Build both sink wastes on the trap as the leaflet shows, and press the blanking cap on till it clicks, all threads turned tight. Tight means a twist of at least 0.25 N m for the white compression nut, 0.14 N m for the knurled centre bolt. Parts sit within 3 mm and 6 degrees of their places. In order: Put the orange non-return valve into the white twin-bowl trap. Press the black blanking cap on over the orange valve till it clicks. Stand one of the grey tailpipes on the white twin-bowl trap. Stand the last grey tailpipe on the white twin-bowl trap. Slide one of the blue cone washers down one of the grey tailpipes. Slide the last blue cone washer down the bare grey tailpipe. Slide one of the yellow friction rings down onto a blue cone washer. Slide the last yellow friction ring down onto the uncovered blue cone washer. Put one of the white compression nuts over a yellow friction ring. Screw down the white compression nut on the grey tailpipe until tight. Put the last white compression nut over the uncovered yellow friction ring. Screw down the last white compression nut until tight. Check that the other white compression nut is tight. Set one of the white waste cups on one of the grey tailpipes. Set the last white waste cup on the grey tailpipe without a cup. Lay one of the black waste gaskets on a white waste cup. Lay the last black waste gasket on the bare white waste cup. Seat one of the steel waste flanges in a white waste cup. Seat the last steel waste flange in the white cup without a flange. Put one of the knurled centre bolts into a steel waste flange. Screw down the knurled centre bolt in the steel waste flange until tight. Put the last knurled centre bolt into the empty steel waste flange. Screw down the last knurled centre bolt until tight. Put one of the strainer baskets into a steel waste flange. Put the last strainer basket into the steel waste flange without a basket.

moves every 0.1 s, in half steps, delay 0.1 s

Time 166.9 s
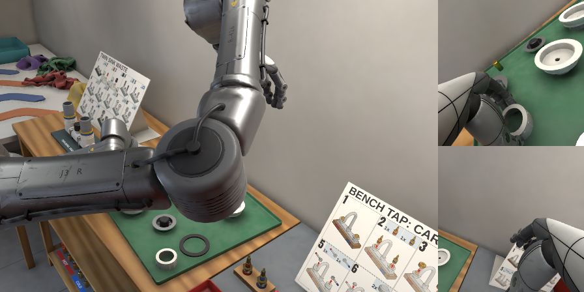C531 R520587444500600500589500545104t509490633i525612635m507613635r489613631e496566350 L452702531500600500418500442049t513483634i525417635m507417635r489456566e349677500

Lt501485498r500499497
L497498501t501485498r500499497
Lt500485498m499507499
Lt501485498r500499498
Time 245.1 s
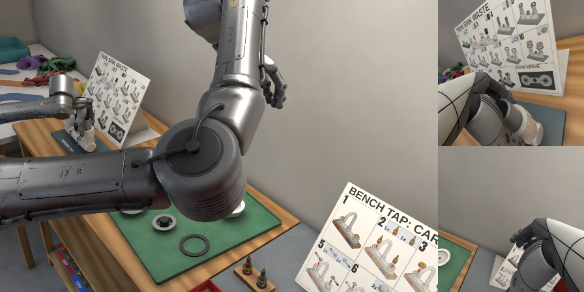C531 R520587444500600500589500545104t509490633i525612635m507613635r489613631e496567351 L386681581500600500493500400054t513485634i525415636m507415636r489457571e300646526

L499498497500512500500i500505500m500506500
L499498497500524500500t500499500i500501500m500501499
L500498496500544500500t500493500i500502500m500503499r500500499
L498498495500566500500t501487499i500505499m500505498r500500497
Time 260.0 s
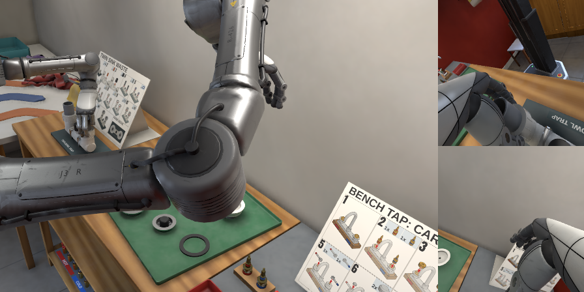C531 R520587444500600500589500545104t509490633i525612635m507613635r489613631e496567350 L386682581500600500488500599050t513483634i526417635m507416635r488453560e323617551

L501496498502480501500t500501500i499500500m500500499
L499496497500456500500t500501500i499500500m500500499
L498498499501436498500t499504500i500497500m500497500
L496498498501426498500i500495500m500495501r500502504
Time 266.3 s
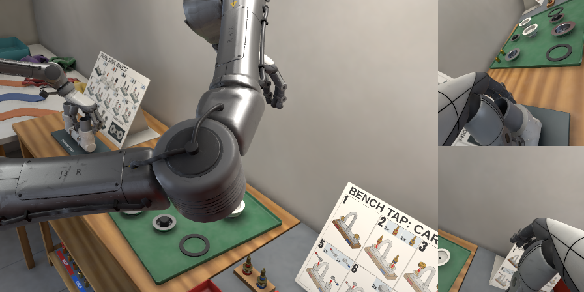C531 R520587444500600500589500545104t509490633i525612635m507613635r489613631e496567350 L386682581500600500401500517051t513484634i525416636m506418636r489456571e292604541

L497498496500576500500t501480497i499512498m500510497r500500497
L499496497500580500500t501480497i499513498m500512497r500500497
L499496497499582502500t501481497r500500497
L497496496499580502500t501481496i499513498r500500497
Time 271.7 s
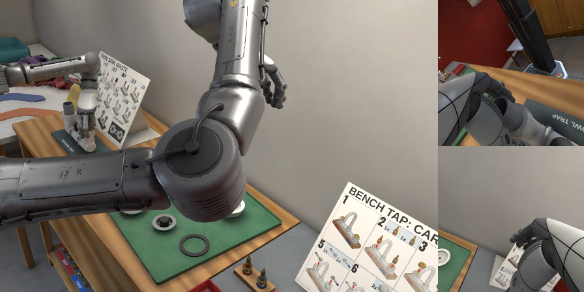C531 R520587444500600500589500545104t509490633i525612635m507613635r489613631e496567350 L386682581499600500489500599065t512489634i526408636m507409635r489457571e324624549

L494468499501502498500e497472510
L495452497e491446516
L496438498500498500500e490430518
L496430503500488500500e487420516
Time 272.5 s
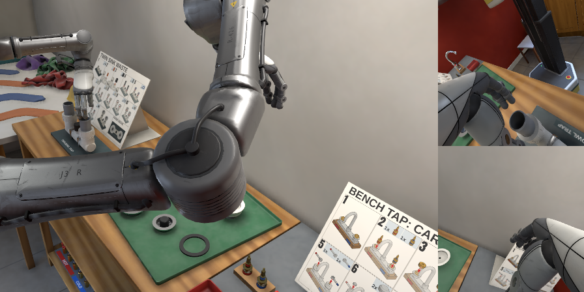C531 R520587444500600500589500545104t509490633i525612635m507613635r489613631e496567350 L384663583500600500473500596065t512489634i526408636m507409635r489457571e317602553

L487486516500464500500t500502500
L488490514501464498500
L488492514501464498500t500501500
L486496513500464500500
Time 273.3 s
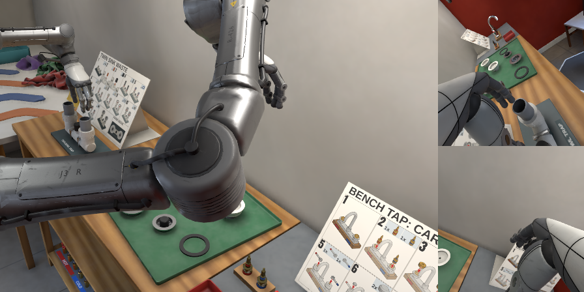C531 R520587444500600500589500545104t509490633i525612635m507613635r489613631e496567350 L380661591500600500428500569069t512492634i526407636m507406635r489457571e306594550

Re501502503 L486496513500466500500e483474493
L486496513501464498500
L486498513501464498500
L486498513500464500500
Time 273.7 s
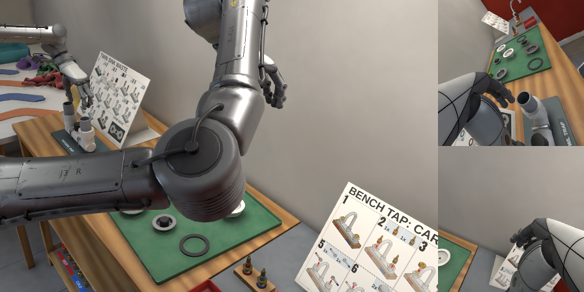C531 R520587444500600500589500545104t509490633i525612635m507613635r489613631e496567350 L377661594500600500413500549069t512492634i526407636m507406635r489457571e302588547

L485496515502466501500
L483496514502466501500
L484498512501464498500e492466493
L484496512501464498500e493464492
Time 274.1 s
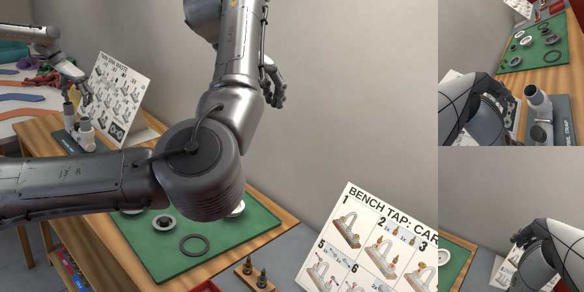C531 R520587444500600500589500545104t509490633i525612635m507613635r489613631e496567350 L374661598499600500403499525069t512492634i526407636m507406635r489457571e298582545

L484496512500466500500e492468489
L484496512500466500500e497472494
L484498512502464501500e495474493
L483498511502464501500e488482489
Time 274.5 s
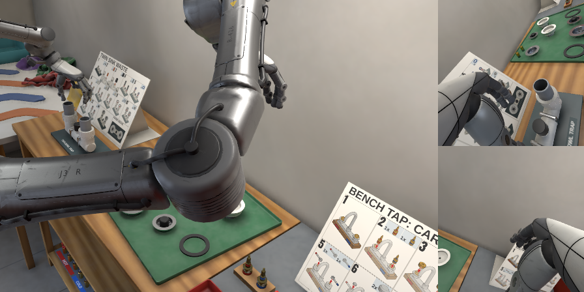C531 R520586444500600500589500545104t509490633i525612635m507613635r489613631e496567350 L371661602500600499400500499069t512492634i526407636m507406635r489457571e296575543

L483496511502464501500e483492489
L483496511501466498500e483494489
L484496512501466498500e487494491
L484498512502464501500e489494492
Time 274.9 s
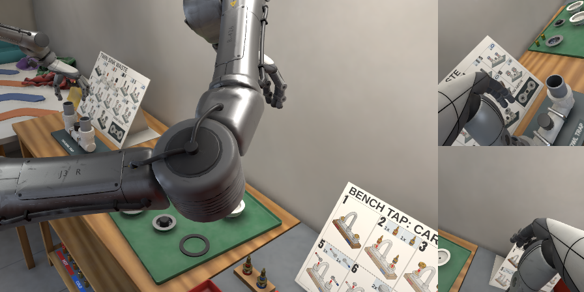C531 R520586444500600500589500545104t509490633i525612635m507613635r489613631e496567350 L368661605500600499404500473069t512492634i526407636m507406635r489457571e293572541

L484496512502464501500e489494492
L484496512502464501500e492492493
L483498511500466500500e496492495
L484498512501466498500e494496494
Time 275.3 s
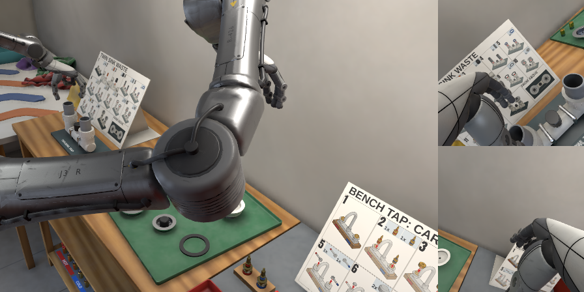C531 R520587444500600500589500545104t509490633i525612635m507613635r489613631e496567350 L365660608499600499414499449069t512492634i526407636m507406635r489457571e289572538

L484498512503466499500e488508493
L486496508503470499500e483522493
L487496507500474500500e483528493
L490496506500480500500e489526496
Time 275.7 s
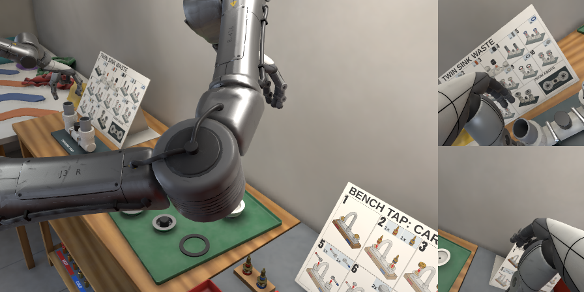C531 R520587444500600500589500545104t509490633i525612635m507613635r489613631e496567350 L362660611500600500428500431069t512492634i526407636m507406635r489457571e286574537

L491500504500484500500e492524498
L495506502e496522500
L496516498e499520502
L499528497e503532506
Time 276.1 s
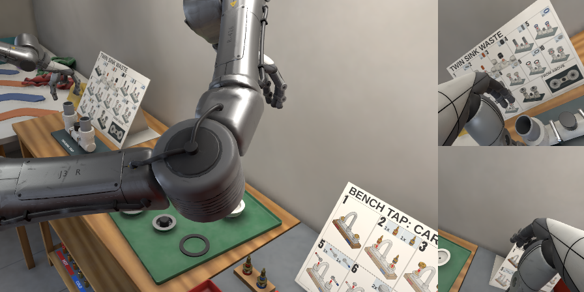C531 R520587444500600500589500545104t509490633i525612635m507613635r489613631e496567350 L360662612500600499434499425069t512492634i526407636m507406635r489457571e284579536

L499540497e503546506
Re500500504 L499550497e504546505
Re500502504 L497554496e506542506
Re500498504 L500550496e508538507
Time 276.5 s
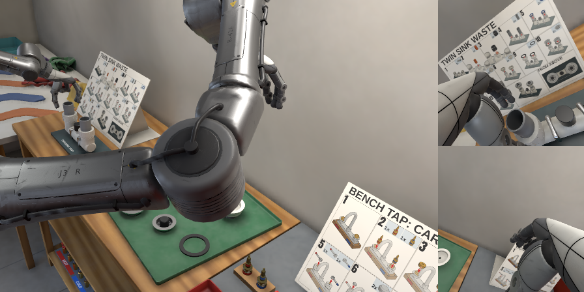C531 R520587444500600500589500545104t509490633i525612635m507613635r489613631e496567350 L360671612499600499434499425069t512492634i526407636m507406635r489457571e284587536

L500544496e507538504
L497534496e505536503
L497522496e505526503
L497510496e504516502
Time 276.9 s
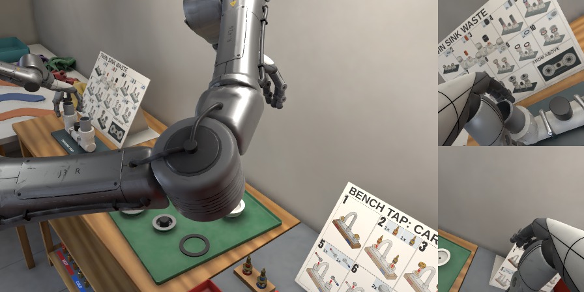C531 R520587444500600500589500545104t509490633i525612635m507613635r489613631e496567350 L361680612499600499434499425069t512492634i526407636m507406635r489457571e285595537

L499500497e504508502
Le504504502
hold
Lt500498500i500501500m500502500
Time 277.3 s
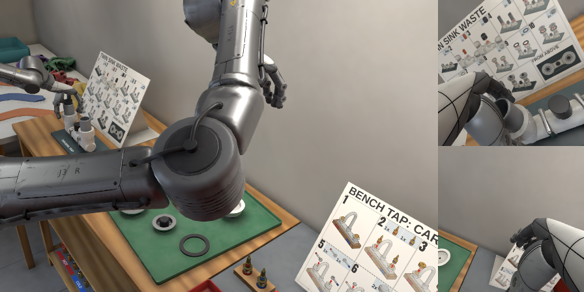C531 R520586444500600500589500545104t509490633i525612635m507613635r489613631e496566350 L361681612500600499434499425069t512492634i526407636m507406635r489457571e285596537

Lt501495500i500504500m500505500
hold
Lt501495500i500504500m500505500
Lt501496500i500504500m500505500
Lt501496500i500505500m500505500
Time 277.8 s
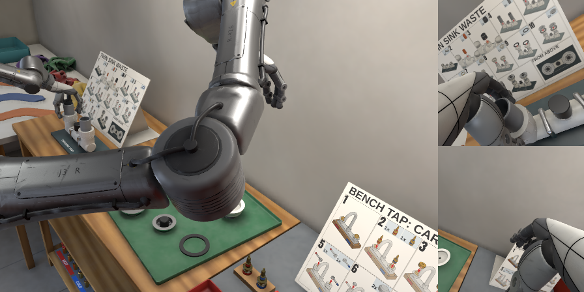C531 R520587444500600500589500545104t509490633i525612635m507613635r489613631e496566350 L361681612500600499434499425060t512487634i526411636m507411635r489457571e285596537

Lt501496500i500505500m500505500
Lt501496500i500505500m500505500
Lt500501500i500506500m500502500
Lt500497500i499502500
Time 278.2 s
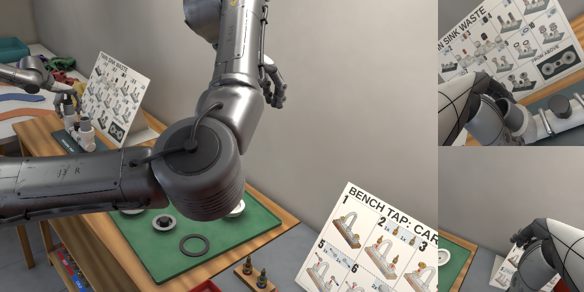C531 R520587444500600500589500545104t509490633i525612635m507613635r489613631e496566350 L361681612500600499434499425051t513484634i526416636m507417636r489457571e285596537

Lt501488499i499505499m500505498r500499498
Lt501480497i499508498m500509497r500500497
Lt501479496i499510498r500500497
Lt501479496i499511498m499511497r500500497
L499496497500502500500t501479497m499511498r500500497
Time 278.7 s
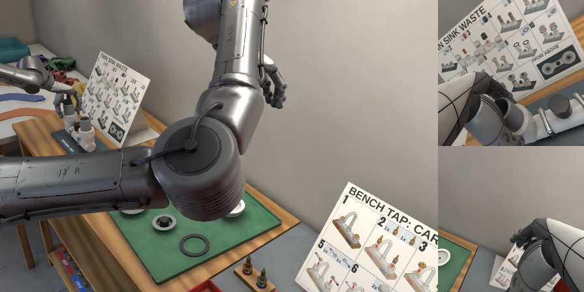C531 R520587444500600500589500545104t509490633i525612635m507613635r489613631e496566350 L360681612500600499434499425049t513482634i526417635m507418635r489457568e285596537

L499496497500508500500t501480497r500500497
L500498496500516500500t501479497m500510498r500499497e517468514
L497498496500530500500t501479496r500499497e525452521
Re500500504 L496498498502544501500t501479496r500499497e526466519
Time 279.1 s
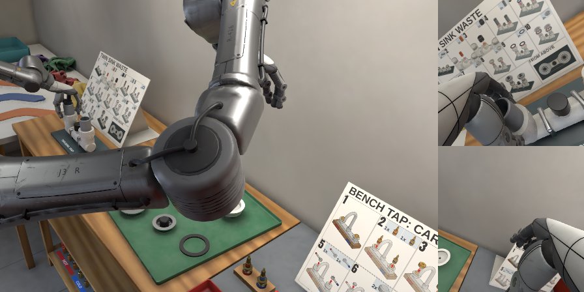C531 R520586444500600500589500545104t509490633i525612635m507613635r489613631e496566350 L361681612499600499428499430049t513482634i525417635m506418635r489456564e286593538

L496496498502554501500t501479496e509524505
L500496496500562500500t501479496i500512499r500499498e500582496
L502496492498570499500t500481496i499514498
L501496489498580499500t500482496m501507498r500498499
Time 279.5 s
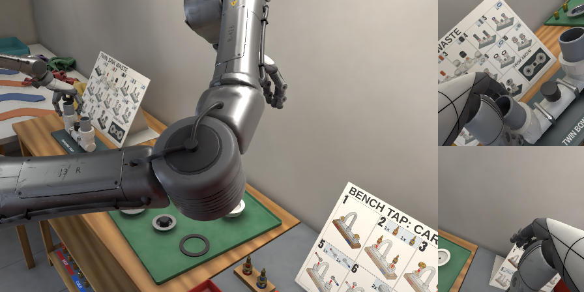C531 R520587444500600500589500545104t509490633i525612635m507613635r489613631e496566350 L360682614499600501407500463046t514480634i525415635m505421635r489455561e288596539

L503496486497588501500t499483497i499515498
L502496483497592501500t499484497i499517498
L499496486499592502500t499483497i500515498
L496496486498590504500t499482497
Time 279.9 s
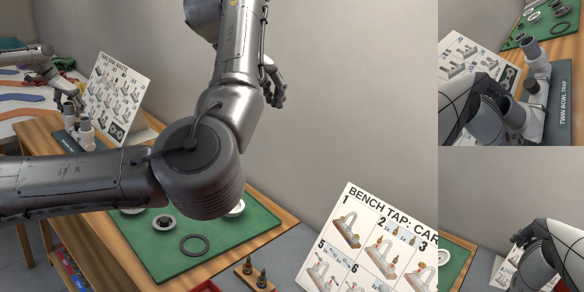C531 R520587444500600500589500545104t509490633i525612635m507613635r489613631e496566350 L361681614501600502403500523046t514480634i524415636m506421635r489453560e299611544

L493496487498584504500t499482496e618506546
L496496491496554503500t499481496i499513498
L493496492498524504500t499480496
Lt498481496
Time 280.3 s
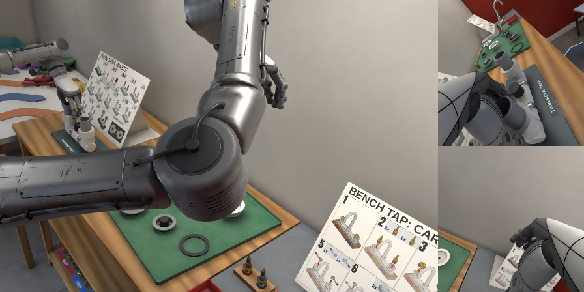C531 R521587444500600500589500545104t509490633i525612635m507613635r489613631e496566350 L362681613501600500423501564047t513481634i525416636m506421635r489453560e318613551

Lt498481496
L497494494500500500500t498481496
Lt498481496
Lt498481496m501506498
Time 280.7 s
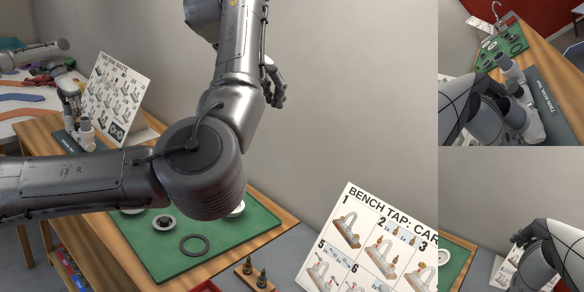C531 R520587444500600500589500545104t509490633i525612635m507613635r489613631e496566350 L362681613502600501424501565046t513481634i525416636m506421635r489453560e319613551

Lt497481496i500513498
L498496495500500500500t497481496
Lt497481497
Lt497481496m500505499
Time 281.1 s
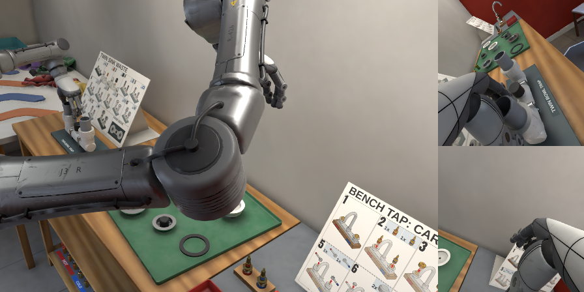C531 R520587444500600500589500545104t509490633i525612635m507613635r489613631e496566350 L362681613502600501423501564046t513481634i526416636m507422635r489453560e319613551

Lt497481496
Lt497481496
L498496495500500500500t497481496
Lt496481496
Lt496481496
L498496495t496481496
Lt497488498i500508499m500503499
Lt500498500i500501500m500501500
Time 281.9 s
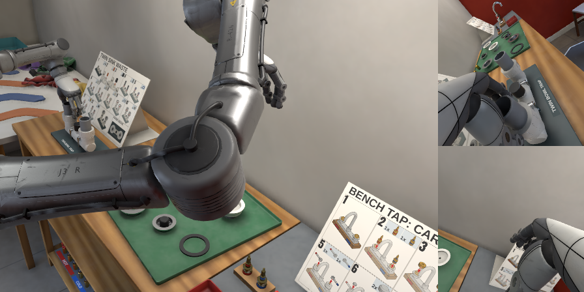C531 R520587444500600500589500545104t509490633i525612635m507613635r489613631e496566350 L363681614503600501424502564046t513481634i526417636m506422635r489453560e319613551

Lt500501500i500499500m500499500
hold
Lt500500499i500499500m500498500
Lt500501500i500499500
Lt499503500i500496500m500495500
Lt499507500i500493500m500490500r500502504
Lt499505500m500490500r500501505
